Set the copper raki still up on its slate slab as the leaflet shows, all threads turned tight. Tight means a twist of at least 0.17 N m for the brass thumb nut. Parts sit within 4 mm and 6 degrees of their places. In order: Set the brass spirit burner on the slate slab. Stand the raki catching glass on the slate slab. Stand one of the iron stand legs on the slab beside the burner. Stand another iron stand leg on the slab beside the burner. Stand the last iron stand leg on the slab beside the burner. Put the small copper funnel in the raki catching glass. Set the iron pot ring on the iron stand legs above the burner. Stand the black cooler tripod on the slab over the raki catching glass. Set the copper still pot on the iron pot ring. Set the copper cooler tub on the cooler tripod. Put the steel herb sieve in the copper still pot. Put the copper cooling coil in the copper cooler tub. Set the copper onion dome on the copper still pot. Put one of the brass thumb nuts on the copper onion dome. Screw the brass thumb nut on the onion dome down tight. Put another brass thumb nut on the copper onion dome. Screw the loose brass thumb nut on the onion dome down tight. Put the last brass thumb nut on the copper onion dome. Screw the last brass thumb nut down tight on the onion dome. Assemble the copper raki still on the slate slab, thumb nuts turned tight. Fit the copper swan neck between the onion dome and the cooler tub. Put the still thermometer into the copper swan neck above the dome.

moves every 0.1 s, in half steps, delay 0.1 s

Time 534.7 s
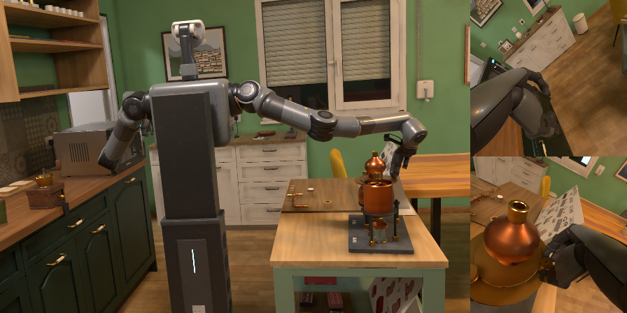C510 R646609671476597508532499595025t516526623i525567624m506567624r487541558e567548627 L384568797500600499477499403017t517477608i526431609m506456575r487460567e359575707

R494508502498418484500i500501500m500501500r500499505
R496506501500448489500m500502501r500499506
R499502498499480496500t501499501r500499506
R499500496i500501501r500500504
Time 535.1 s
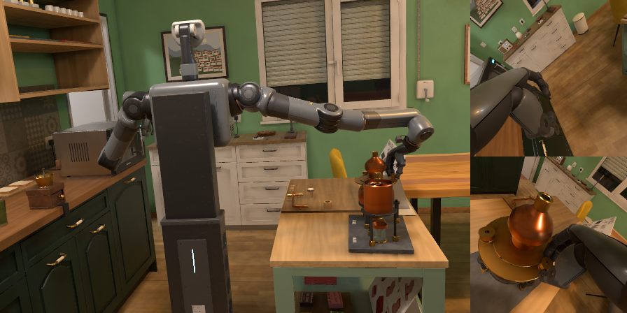C510 R646609671486599497477499597026t516525623i525568624m506568624r487540563e576543643 L384568797500600499477499403017t517477608i526431609m506456575r487460567e359575707

Ri500501500r500500503
Rt500503500i500498500m500497500
Rt500506500i499494500m500495500
R501500502i500496500
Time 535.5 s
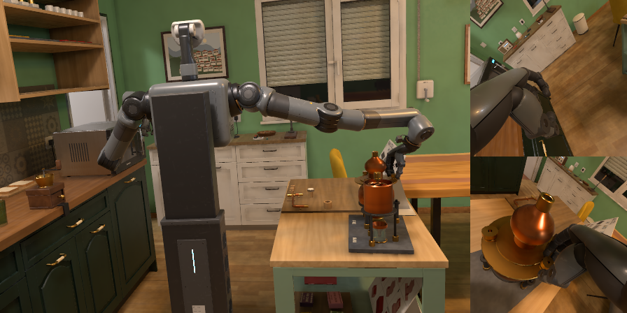C510 R645609670486599497476500597025t517526624i525568624m506568625r487540566e576543644 L384568796500600499477499403017t517477608i526431609m506456575r487460567e359575707

Rt500505500i500495500m500495500
Rt500500499i500499500m500495500
Rt500501500m500499500
Rt501517495i499492498m500493497r500500499
Rt503532487i499485494m500487493r500500497
Rt504532487i499484494
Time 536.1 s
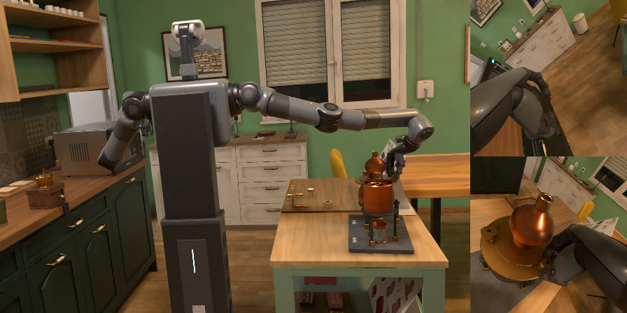C510 R645609671486599496476500597018t517529624i525564625m506563625r487540566e576543644 L384568797500600499477499403017t517477608i526431609m506456575r487460567e359575707

Rt504531487i499484494m500486493r500500497
R498498501500502500500t504531487i499483494m500485493r500500497
Rt505532486r500500497
R500498500500504500500t505533486i499483494m500484493r500500497
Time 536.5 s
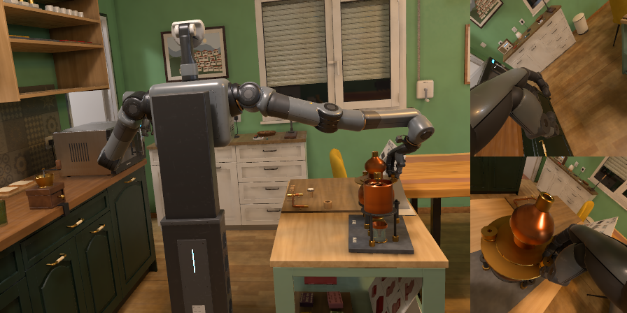C510 R645609670486599496477500597015t516531623i525563624m506562624r487540563e576543644 L384568797500600499477499403017t517477608i526431609m506456575r487460567e359575707

R500498500501508502500t505534485i499482494r500500497
R500498500499514503500
R500498500499528504500t506535484i498481493m500483492r500501498
R499496498500542506500r500501498
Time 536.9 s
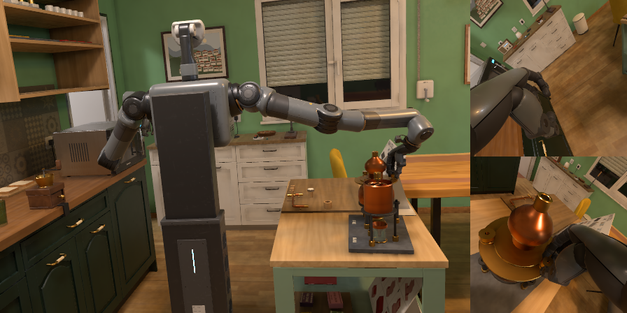C510 R645609670485599497483500598015t516531623i525563625m506562624r487540559e575544642 L384568797500600499477499403017t517477608i526431609m506456575r487460567e359575707

R499496498500548506500t507536482m500483491
R499496498500548506500t507537482i498480492m500482491r500501499e469508443
R499496498502548506500t507539480i498479491m500481490
R499496498503548508500t507540479i498478491m500480490r500502499
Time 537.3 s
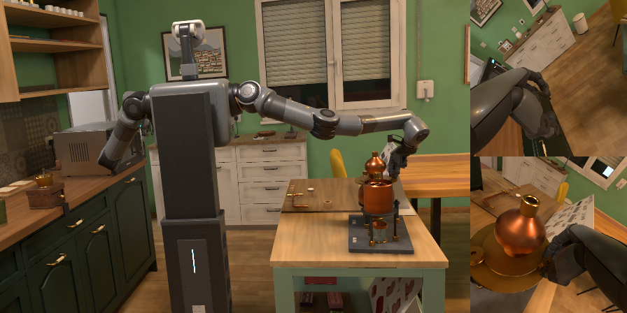C510 R645609670480598503516500599015t516532623i525563625m506562624r487541557e569547630 L384568797500600499477499403017t517477608i526431609m506456575r487460567e359575707

R499498498503548508500
R500498500502546506500
R500498500503530503500
hold
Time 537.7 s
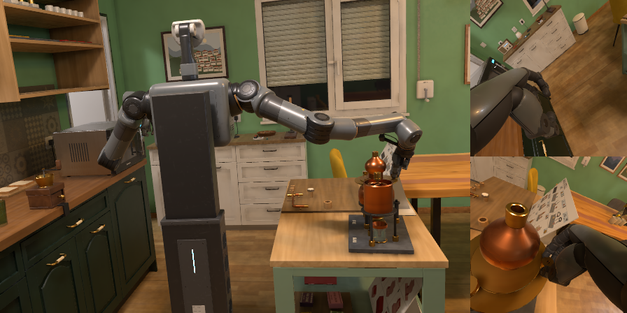C510 R645609670478597512549501587015t515532623i525563625m506563624r486543556e562549621 L384568797500600499477499403017t517477608i526431609m506456575r487460567e359575707

hold
hold
Rt510540479
R499498498501508502500
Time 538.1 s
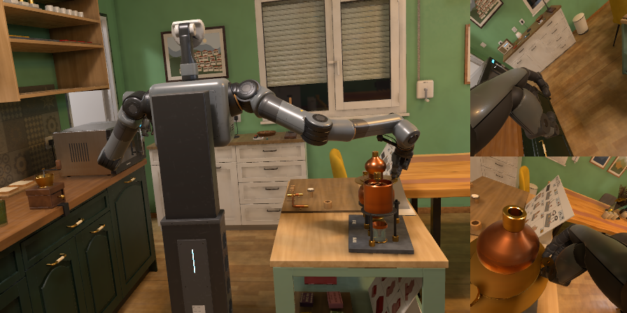C510 R645609670478597514553500585015t515532623i525563625m506563624r486543556e561549620 L384568797500600499477499403017t517477608i526431609m506456575r487460567e359575707

R501498497501524504500
R499498498501534504500e478494470
R499498498503538503500
R499498498504538505500
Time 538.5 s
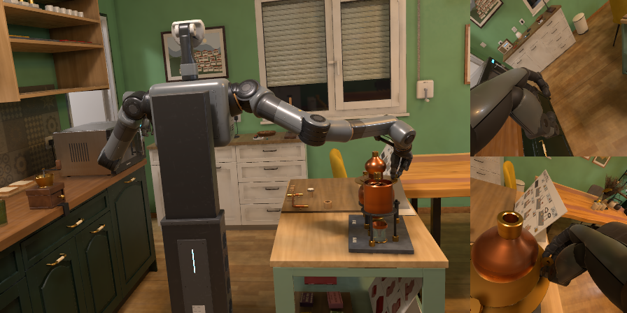C510 R645609670479596518567500574015t516532623i525563625m506562624r486543556e558549616 L384568797500600499477499403017t517477608i526431609m506456575r487460567e359575707

R499498498504538505500
R499500498503530503500
hold
R500498500
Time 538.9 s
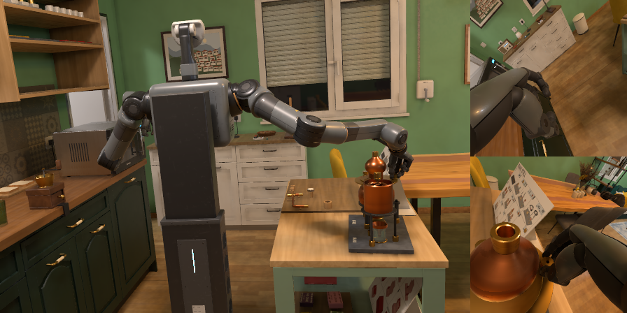C510 R645609670482595525582501558015t516531623i525563625m506562624r486543556e553549611 L384568797500600499477499403017t517477608i526431609m506456575r487460567e359575707

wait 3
Rt507532486i499483493m500485493
R502498499t502511497i499494498m500495498
R503498501500498500500t500499500i500501500m500501500
R503498501500492500500t500499500i500501500
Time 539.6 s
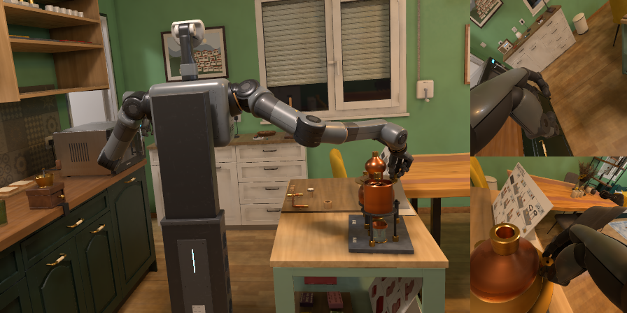C510 R645609670482595525582501557016t516530624i525563625m506563624r486543556e553549611 L384568797500600499477499403017t517477608i526431609m506456575r487460567e359575707

R501498502499478498500t500499500i500502500m500502500
R499500504496460495500t500499499i500502500m500502500
R500496506493432492500t500495499i501505500m500506500r500499502
R501492504492408490500m500507500r500499505
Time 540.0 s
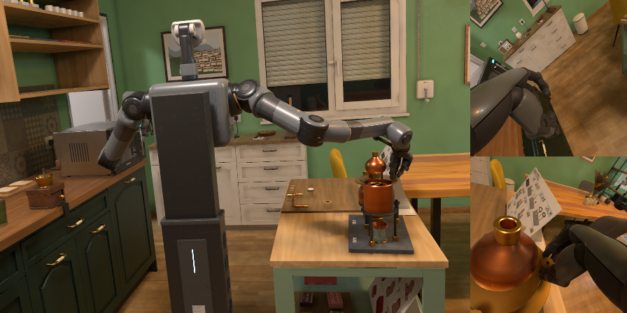C510 R645609671480596521572500570021t516528624i525565625m506565624r486543556e556549614 L384568797500600499477499403017t517477608i526431609m506456575r487460567e359575707

R501496504493398488500m500505500r500499505
R499506503495402487500t501499501i500501500m500501501r500499505
R498504501499436492500t501501501r500499505
R497500499m500498500r500499504
